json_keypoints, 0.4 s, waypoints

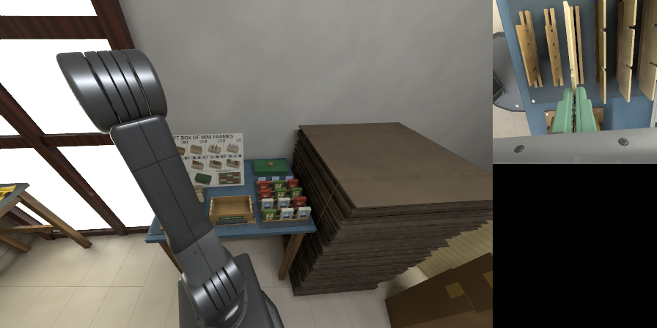R 460 81 962, 0 0 -100, 96 -27 0, 2. Base. Camera -89 -28 1530, 73 -27 -63, -34 -94 0
{"arm": {"points": [459.7, 80.7, 1082.4, 449.4, 84.2, 962.4, 470.5, 78.2, 962.4]}, "base": [0.0, 0.0, 0.000]}

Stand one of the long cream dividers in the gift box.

{"arm": {"points": [392.7, -53.7, 1084.4, 383.1, -50.8, 964.4, 402.3, -56.3, 964.4]}}
